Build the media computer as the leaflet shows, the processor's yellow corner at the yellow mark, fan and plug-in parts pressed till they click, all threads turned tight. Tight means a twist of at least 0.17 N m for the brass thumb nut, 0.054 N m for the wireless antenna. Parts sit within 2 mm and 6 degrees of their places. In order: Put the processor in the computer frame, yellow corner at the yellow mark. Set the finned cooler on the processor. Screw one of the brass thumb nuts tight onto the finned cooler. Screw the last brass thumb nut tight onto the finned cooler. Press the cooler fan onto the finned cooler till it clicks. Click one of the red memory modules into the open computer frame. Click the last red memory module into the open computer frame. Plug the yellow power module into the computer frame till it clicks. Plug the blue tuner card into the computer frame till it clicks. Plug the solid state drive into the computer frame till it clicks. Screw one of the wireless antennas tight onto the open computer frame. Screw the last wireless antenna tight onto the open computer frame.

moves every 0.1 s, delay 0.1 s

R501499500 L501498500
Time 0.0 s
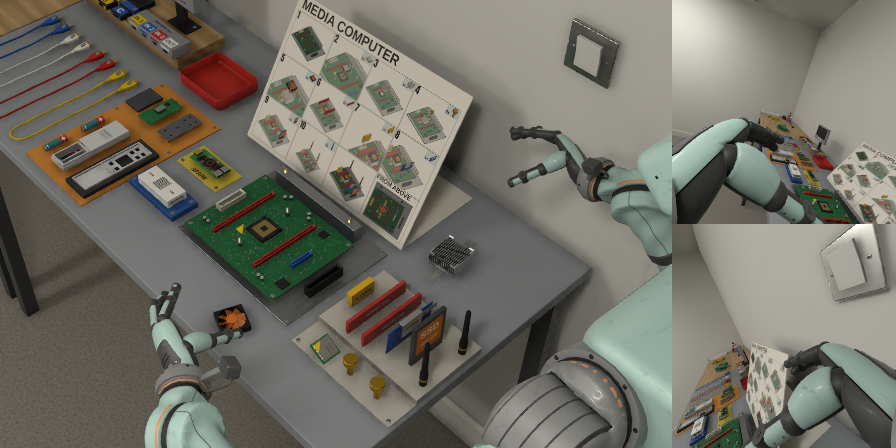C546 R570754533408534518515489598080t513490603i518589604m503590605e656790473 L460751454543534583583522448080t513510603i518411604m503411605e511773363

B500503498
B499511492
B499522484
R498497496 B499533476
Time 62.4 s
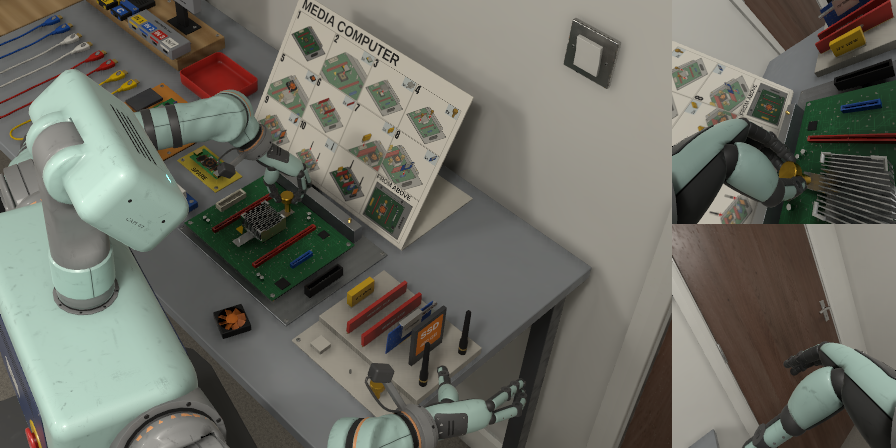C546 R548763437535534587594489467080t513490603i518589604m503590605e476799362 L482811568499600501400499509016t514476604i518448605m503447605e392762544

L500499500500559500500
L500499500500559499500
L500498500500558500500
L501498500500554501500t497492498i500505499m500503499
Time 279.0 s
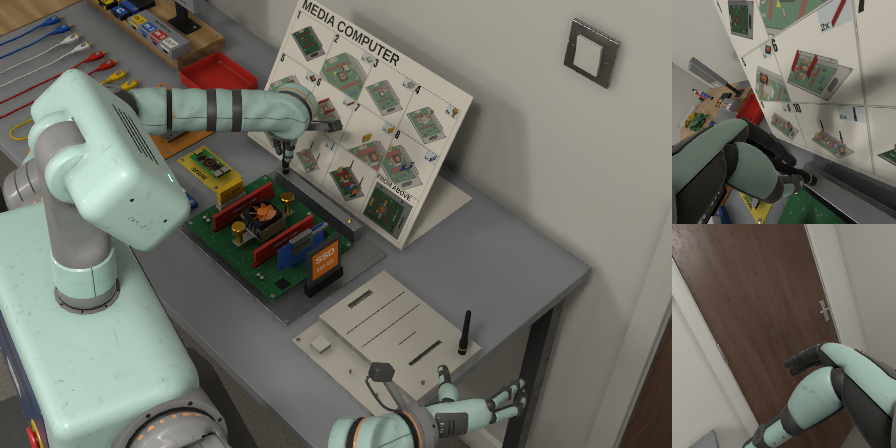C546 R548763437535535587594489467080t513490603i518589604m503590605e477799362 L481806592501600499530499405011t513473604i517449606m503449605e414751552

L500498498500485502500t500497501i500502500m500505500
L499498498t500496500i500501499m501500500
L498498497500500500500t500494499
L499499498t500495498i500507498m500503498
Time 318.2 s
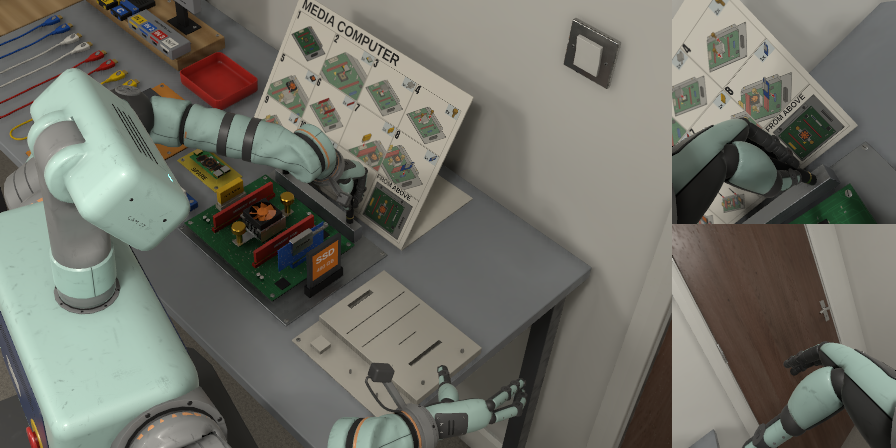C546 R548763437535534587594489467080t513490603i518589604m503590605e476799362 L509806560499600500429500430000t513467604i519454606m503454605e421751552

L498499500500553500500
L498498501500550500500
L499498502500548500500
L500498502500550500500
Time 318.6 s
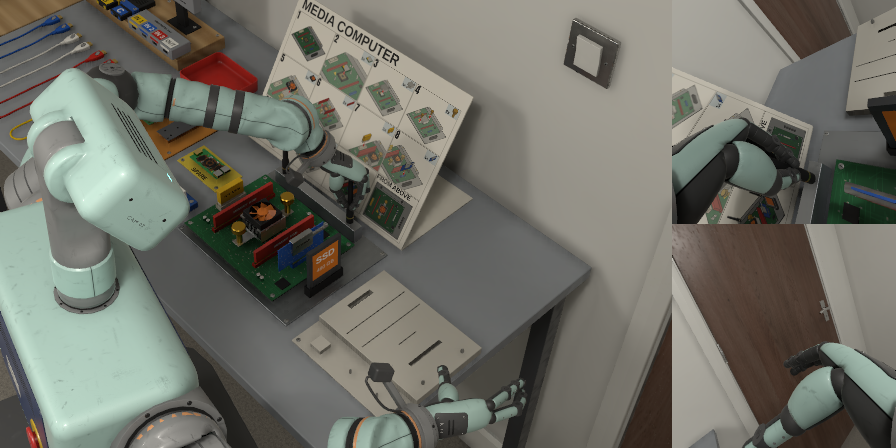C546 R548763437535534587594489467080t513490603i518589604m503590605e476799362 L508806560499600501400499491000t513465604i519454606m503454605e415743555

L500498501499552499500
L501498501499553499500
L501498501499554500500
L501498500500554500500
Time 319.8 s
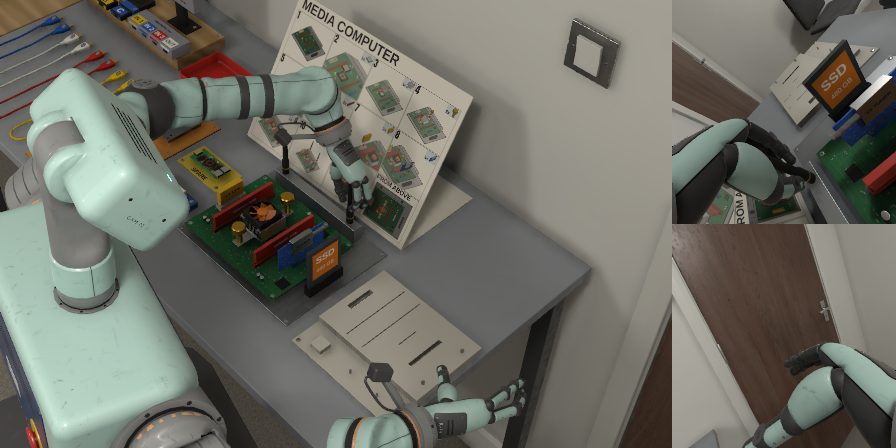C546 R548762437535534587594488467080t513490603i518589604m503590605e476799362 L509806561499600501430498571014t513474604i518447605m503447605e429748552

L500498498500447499500i500501500m500501500
L499498497500451498500
L500498495499454498500e489500500
L501498497499452499500e498515496
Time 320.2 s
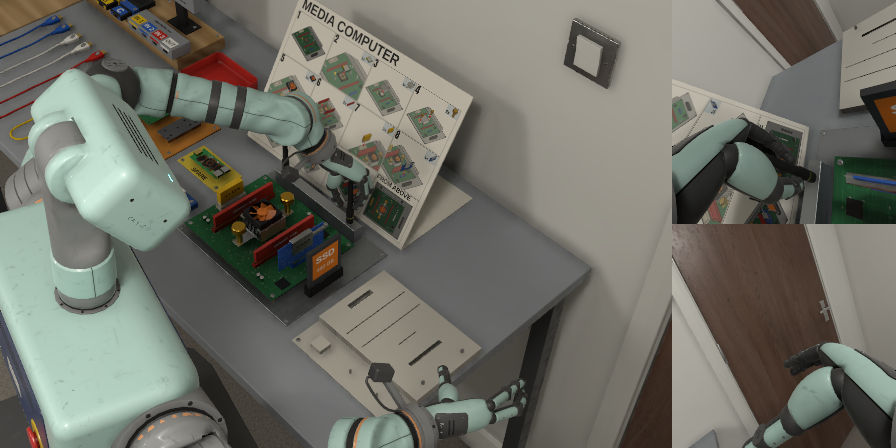C546 R548763437535534587594489467080t513490603i518589604m503590605e477799362 L508806560499600501400499494014t512474604i518447605m503447605e416741555

L501498499500449499500
L501497500501447499500
L501497500501446500500
L501498500501447500500
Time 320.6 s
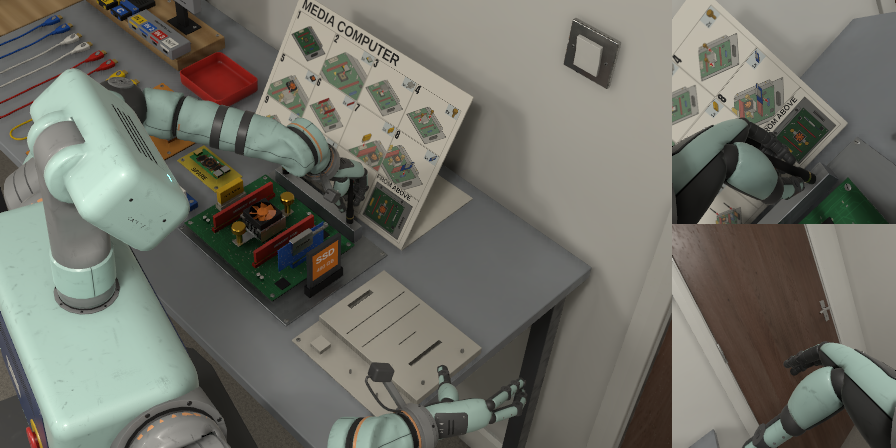C546 R548763437535535587594489467080t513490603i518589604m503590605e476799362 L509806560500600499433500426014t512474604i518447605m503448605e418748553

L501498499501447501500t501498500m500501500
L501498499501447501500t501495500i500504500m500504500
L501498499501449501500m500505500e544512480
L500498499501465501500t500495500i500504500m500505500
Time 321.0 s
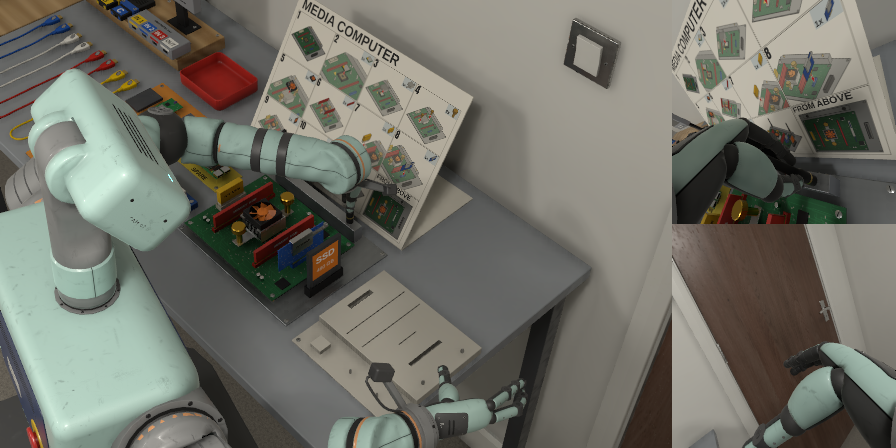C546 R548763437535535587594489467080t513490603i518589604m503590605e476799362 L510806560502600500506499400009t513471604i518449605m503450605e434757546

L499498499501486501500t500496500m500505500
L498498499500496501500t500499500i500499500m500505500
Lt500497499i500502499m500501499
L499499499t500492497i500506498
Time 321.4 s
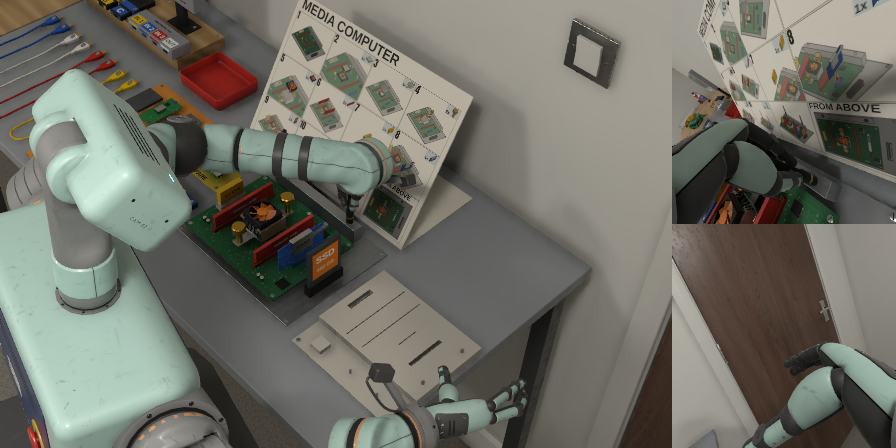C546 R548763437535534587594489467080t513490603i518589604m503590605e476799362 L510805560501600500528500404004t513469605i518450605m503454606e441758543

Lt500488495i499509497m501501498
Lt500490496i499507497
Lt500493498i499506499m500501500
L499498499500508500500t500494498i500506498
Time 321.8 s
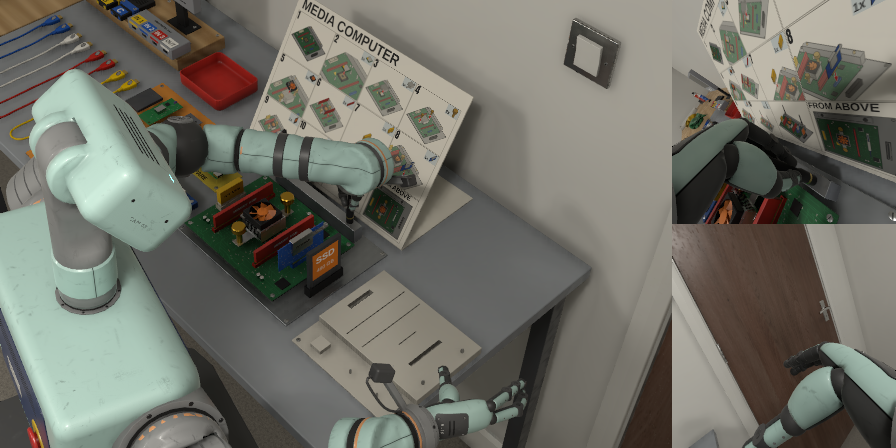C546 R549763437535534587594489467080t513490603i518589604m503590605e476799362 L510806560500600500529500404002t513467604i518451605m504454604e442758543

L499498499500528500500
L498499499500544500500
L497498499500551500500t501491497i499507498m500502499
L497498500500553500500t501490497
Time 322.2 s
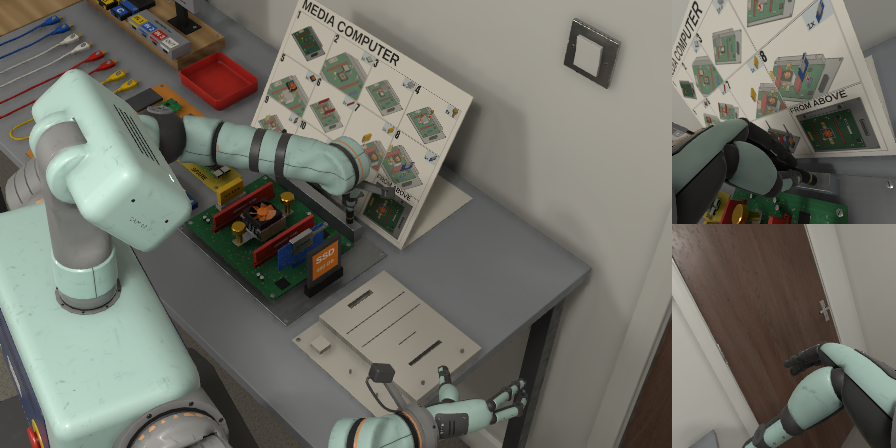C546 R548763437535534587594489467080t513490603i518589604m503590605e476799362 L510806560500600500492500400002t513467604i518452605m503454605e433757547

L498499500500554500500t501489496i499509497m501503499e464477515
L498499500500554500500t500489496
L498499500499554500500t500490496
L498499500499553500500
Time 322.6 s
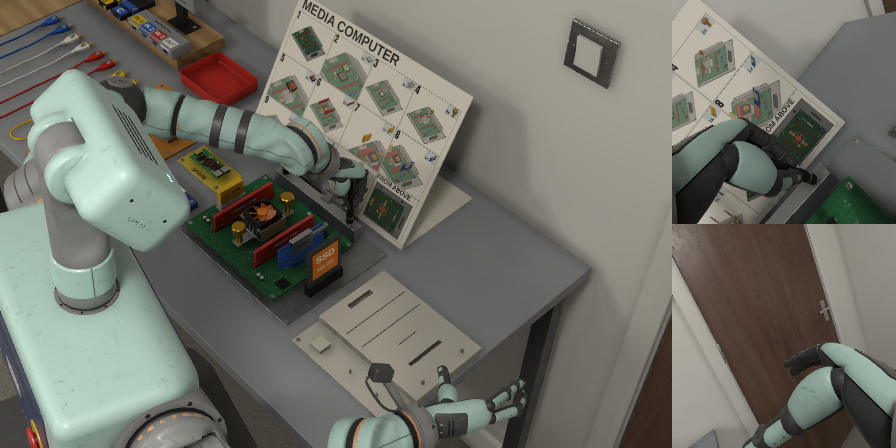C546 R548763437535534587594489467080t513490603i518589604m503590605e477799362 L509806560499600501422500437001t514467604i518451605m504455605e418748553

L498499500499550500500
L499499501500548500500
L499499501500550500500
L499498501499552500500
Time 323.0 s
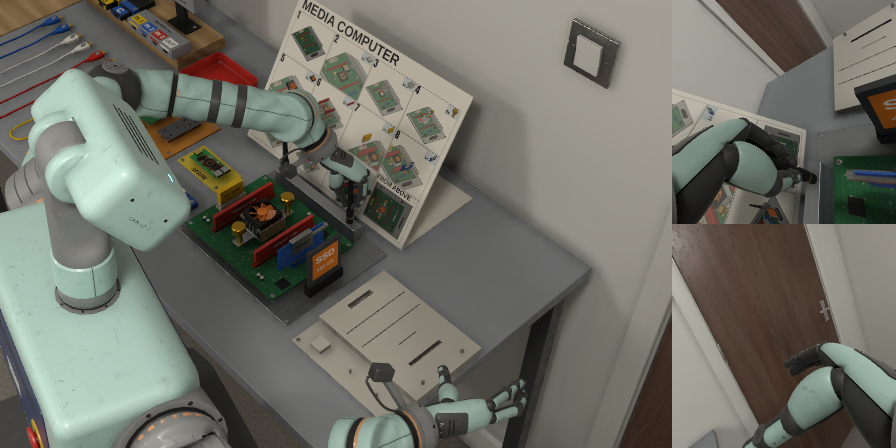C546 R548763437535534587594489467080t513490603i518589604m503590605e477799362 L509806561499600501402499519001t514466604i518451606m504455605e416742555

L500498500499553500500
L500499500499554500500
L500499500499554500500
L500498499500548500500t499494498i499507498m500502499
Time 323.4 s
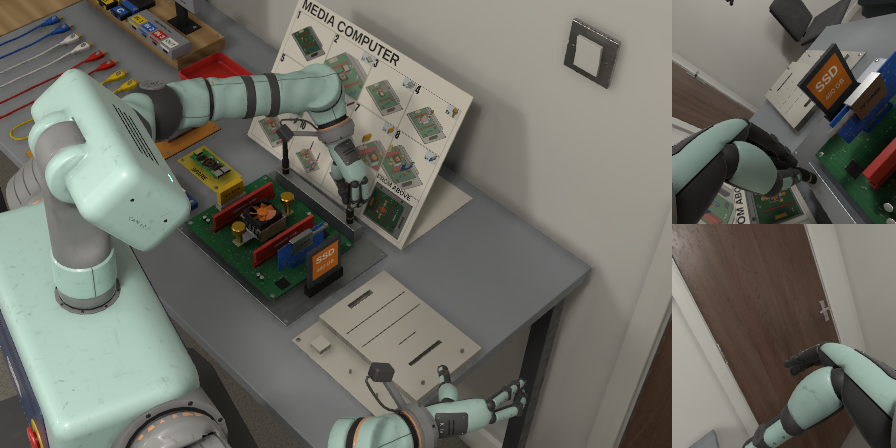C546 R548763437535535587594489467080t513490603i518589604m503590605e477799362 L509806561500600500446500584001t514466604i518451606m504455605e432748551

L500498498501528501500t500498500i500502500m500501500
L499498498501503501500t500501500i500499500m500499500
L498498499500476501500t500501500i500499500m500498500
L497499499500457500500t500501499i500498499m500497500
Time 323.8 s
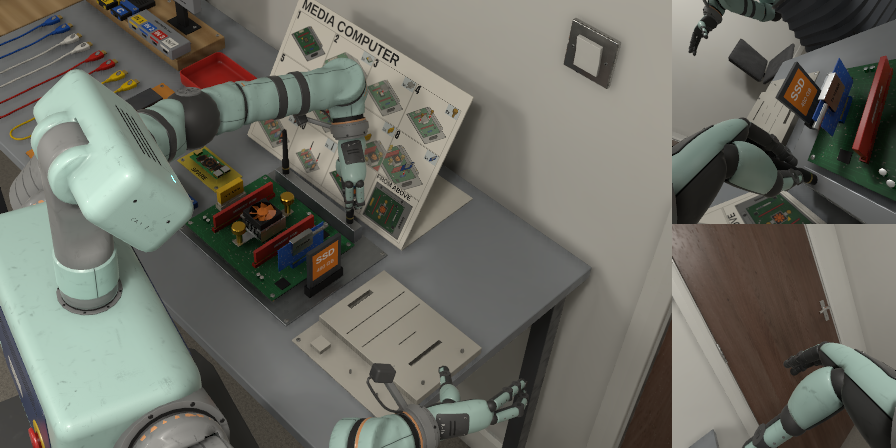C546 R549763437535534587594489467080t513490603i518589604m503590605e476799362 L509806561500600501469499595003t514468604i518450606m504454605e446747546

L497499498500449499500t500502500i500497500m500497500e442500517
L498498498500447499500t500503500i500496500m500496500
L499498498500446500500i500497500
L500499498500448499500i500499500
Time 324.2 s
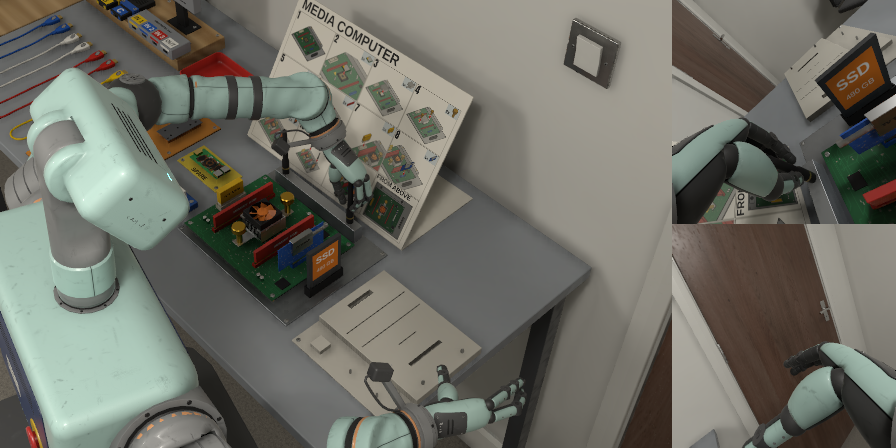C546 R548762437535534587594488467080t513490603i518589604m503590605e476799362 L508806561499600501412498547010t514470604i518446606m504450605e424747553

L500498497499451498500i500501500m500498500
L500498496499454499500t499502500e492498501
L501498497500452499500e498515496
L501498498501449499500
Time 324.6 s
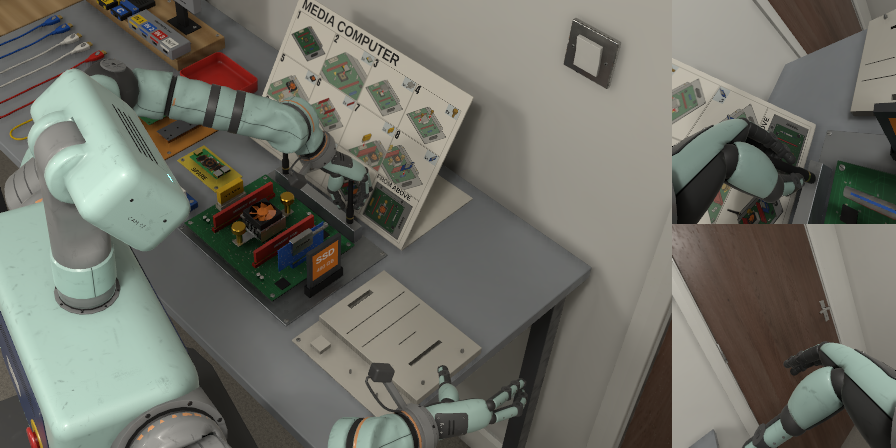C546 R548763437535534587594489467080t513490603i518589604m503590605e476799362 L508806560498600500403498476012t514472604i518446606m504448605e415741555

L501497500501447499500t499501500
L501498500501447499500
L501498499501447500500
L501498499501447501500i500503499m500501500
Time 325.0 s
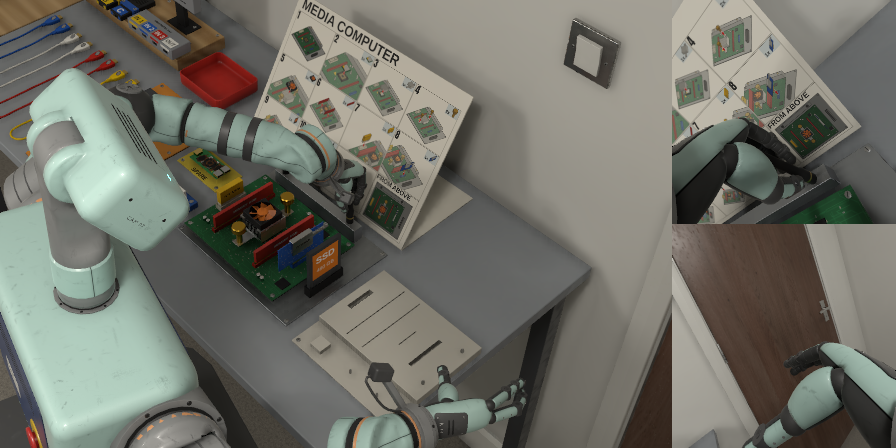C546 R548763437535535587594489467080t513490603i518589604m503590605e476799362 L509806560501600499449500414014t513473604i518447606m504447605e421750552

L501498499501447501500t500496500i500506499m500505500e543516482
L501498499501449501500i500506500
L500498499501465501500m500505500
L499499499500486501500t500497500i499499500m500505500
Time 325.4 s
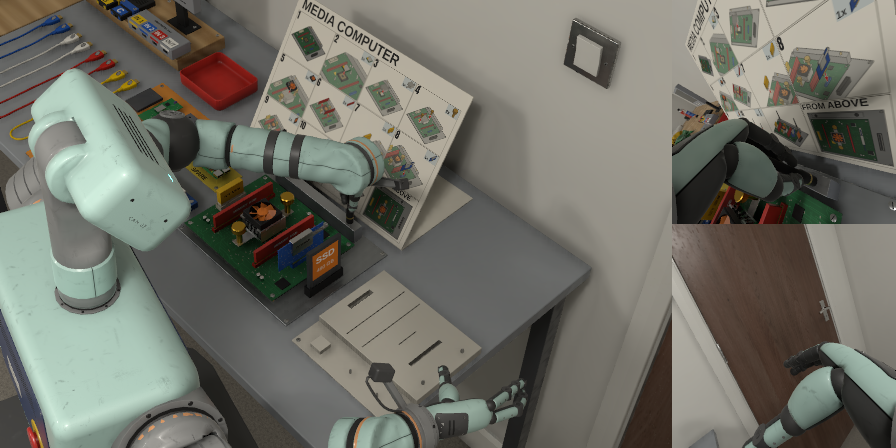C546 R549763437535535587594489467080t513490603i518589604m503590605e476799362 L510805560501600500522500402006t513470604i518451606m504451605e438757545

Lt500497500m500499500
L498498499500499501500t500499500i500501499m500501499
Lt500497499i500506499m500502499
Lt500493498i500509498m500504499
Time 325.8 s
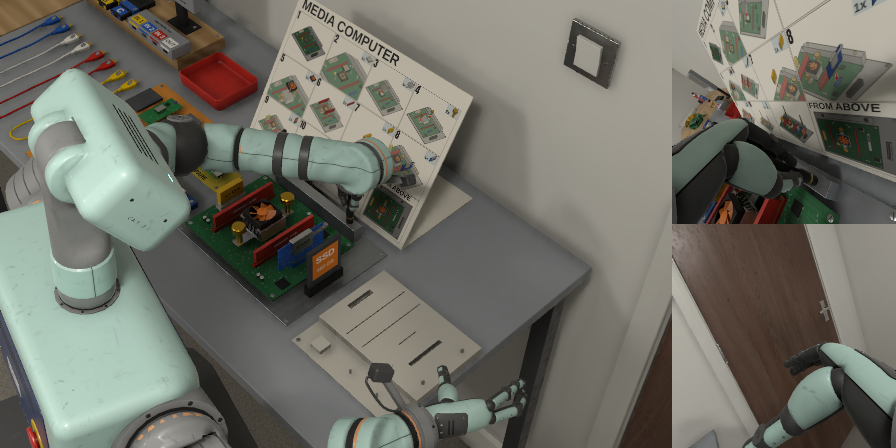C546 R548763437535534587594489467080t513490603i518589604m503590605e476799362 L510805560500600500529500404005t513469605i518450605m504453605e441758543

Lt500496499i499506499m500502500
Lt500495498i499505498m500502499
L499499498t500494498i499506498
L499499497t500492497
Lt500491497i500508497m500502499
Li499509497
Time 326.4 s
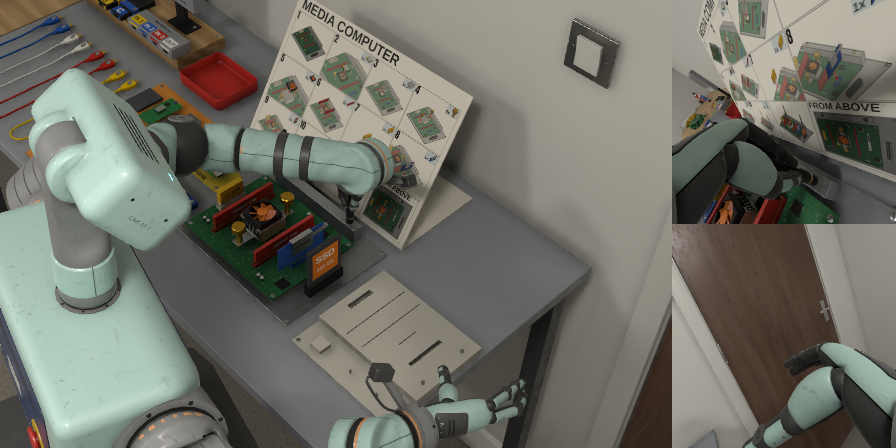C546 R548763437535534587594489467080t513490603i518589604m503590605e476799362 L510806560500600500529500404002t513468604i518452606m503454605e442758543

Lt500491496i499510496
Lm500503499
L499498498500508500500t500491497
L498498498500528500500
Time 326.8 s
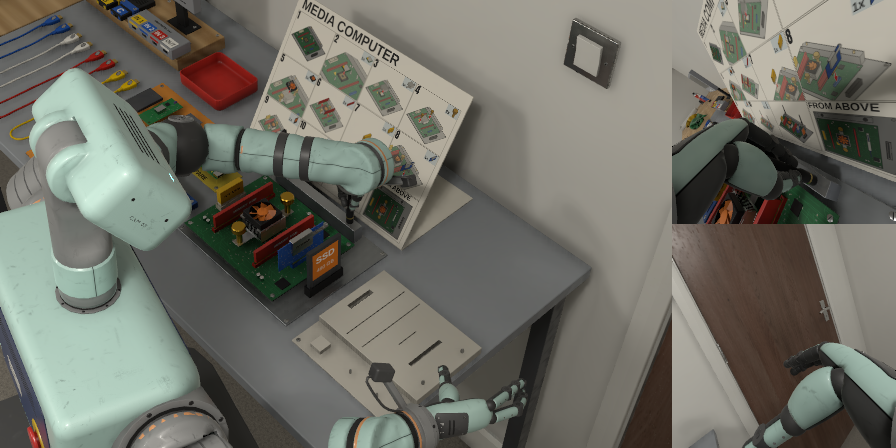C546 R549763437535535587594489467080t513490603i518589604m503590605e476799362 L510806560500600500527500404001t513467603i518452606m503455605e442758543

L497498498500545500500
L497499498500552500500
L497499498499553500500e460480517
L498499499499554500500
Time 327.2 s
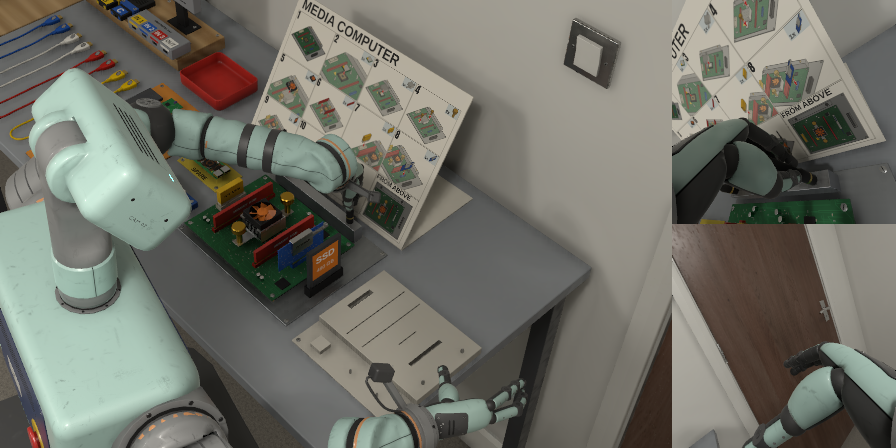C546 R548763437535534587594489467080t513490603i518589604m503590605e476799362 L509806560500600500463500407001t513467604i518452606m503455605e429755549

L498499499500554500500
L497499499500554500500
L497499499499553500500
L498499500499550500500
